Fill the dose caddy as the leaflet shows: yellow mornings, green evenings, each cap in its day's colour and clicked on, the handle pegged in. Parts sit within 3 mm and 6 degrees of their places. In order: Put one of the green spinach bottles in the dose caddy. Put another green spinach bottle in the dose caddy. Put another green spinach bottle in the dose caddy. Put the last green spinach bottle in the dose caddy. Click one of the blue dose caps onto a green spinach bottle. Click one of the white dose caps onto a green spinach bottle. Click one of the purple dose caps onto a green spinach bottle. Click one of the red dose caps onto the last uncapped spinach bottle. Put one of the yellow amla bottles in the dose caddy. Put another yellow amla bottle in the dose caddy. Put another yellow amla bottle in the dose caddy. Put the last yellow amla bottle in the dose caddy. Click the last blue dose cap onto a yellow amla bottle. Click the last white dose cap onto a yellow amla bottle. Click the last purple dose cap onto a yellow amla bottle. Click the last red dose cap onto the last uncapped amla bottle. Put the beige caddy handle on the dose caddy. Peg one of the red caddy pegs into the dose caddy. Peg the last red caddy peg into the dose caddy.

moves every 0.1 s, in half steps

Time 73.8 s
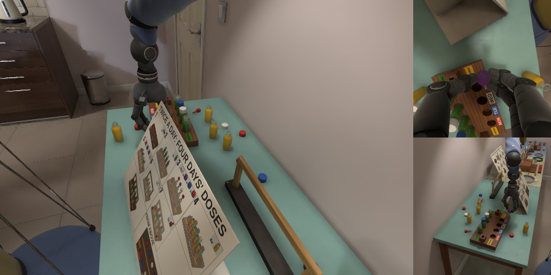C539 R456608403499600500401499512018t500479675i515520677m485520677e513477322

R567450559e495462503
R567456561e493470513
R568464563
R568476563
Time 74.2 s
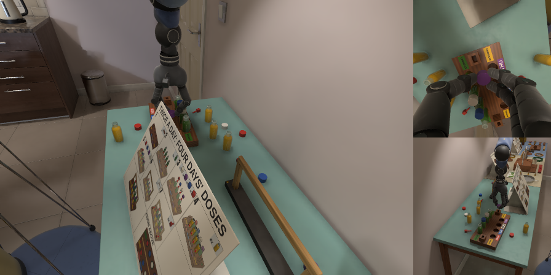C539 R470601415499600500401499512018t500479675i515520677m485520677e511470325

R566490556
R553508545
R535520532e495510526
R514520516e498510516
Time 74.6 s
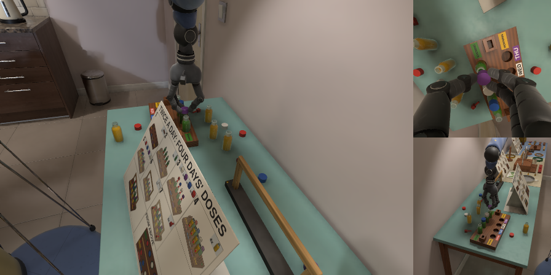C539 R482603425498600500401499512018t500479675i515520677m485520677e510471330

R504512507
R498508501
R498504499
hold
